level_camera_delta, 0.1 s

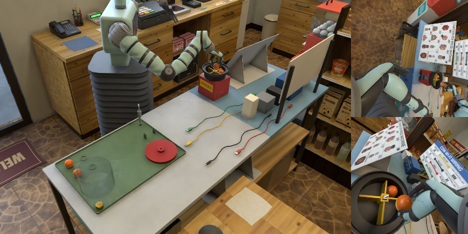R 248 839 1569, 0 100 0, 100 0 1, 21, tips 13 16 104, 13 61 106, 5 37 53. L -7 689 1992, 34 8 -94, -39 -89 -22, 81, tips 13 10 103, 18 -89 104, 3 -90 105. Base. Camera 1063, 0 62 79, 100 -1 0

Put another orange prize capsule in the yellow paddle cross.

R500504500500500500485t500507499i501493499m500500500 L500500500500500500500m500500500 B500500500
